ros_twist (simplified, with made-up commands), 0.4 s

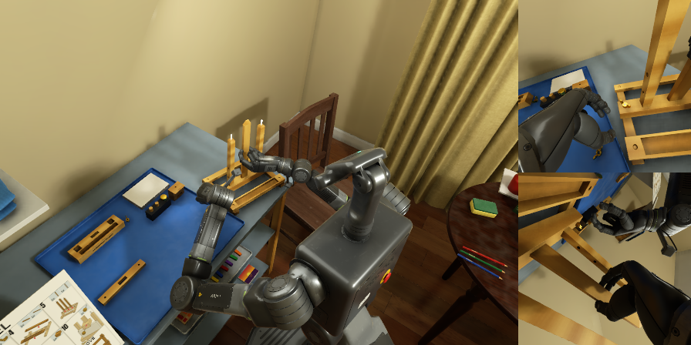R 569 -157 190, 99 -7 12, 7 100 0, 24, tips 15 27 124, 23 66 125, 6 66 125, -10 43 56, -22 42 50. L 546 13 71, 7 -42 -91, -99 -16 0, 32, tips 15 -23 125, 24 -70 126, 7 -70 126, -10 -41 66, -21 -39 60. Base. Camera -148 577 1137, 46 -52 -72, -70 -71 7

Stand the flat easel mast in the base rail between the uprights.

right_twist: {linear: {x: 0.000, y: -0.001, z: -0.032}, angular: {x: 0.00, y: 0.00, z: 0.02}}
right_gripper: {position: 0.009}
right_thumb: {thumb_x: 0.000, thumb_y: 0.000, thumb_z: 0.000}
right_index: {index_x: 0.000, index_y: 0.000, index_z: 0.000}
right_middle: {middle_x: 0.000, middle_y: 0.000, middle_z: 0.000}
right_ring: {ring_x: 0.000, ring_y: 0.000, ring_z: 0.000}
right_little: {little_x: 0.000, little_y: 0.000, little_z: 0.000}
left_twist: {linear: {x: 0.000, y: 0.000, z: 0.000}, angular: {x: 0.00, y: 0.00, z: 0.00}}
left_gripper: {position: 0.032}
left_thumb: {thumb_x: 0.000, thumb_y: 0.000, thumb_z: 0.000}
left_index: {index_x: 0.000, index_y: 0.000, index_z: 0.000}
left_middle: {middle_x: 0.000, middle_y: 0.000, middle_z: 0.000}
left_ring: {ring_x: 0.000, ring_y: 0.000, ring_z: 0.000}
left_little: {little_x: 0.000, little_y: 0.000, little_z: 0.000}
cmd_vel: {linear: {x: 0.000, y: 0.000}, angular: {z: 0.000}}
